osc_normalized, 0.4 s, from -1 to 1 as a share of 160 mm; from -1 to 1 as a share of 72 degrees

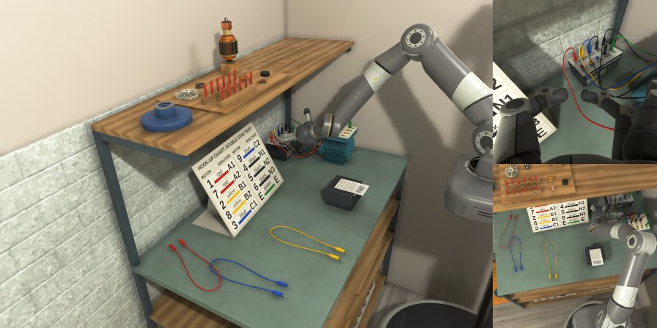R 787 -170 173, 74 -42 -52, -57 -80 -17, 20, tips 0 -23 158, 30 125 157, 0 20 160, -30 124 158. Base. Camera 160 1200 910, 47 -73 -49, -86 -51 -6

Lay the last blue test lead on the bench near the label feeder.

[-0.277, 0.379, 0.003, 0.137, 0.120, 0.186, 0.73, 0.000, 0.000, 0.000, 0.000, 0.000, 0.000, 0.000, 0.000, 0.000, 0.000, 0.000, 0.000, 0.000, 0.000, 0.000]
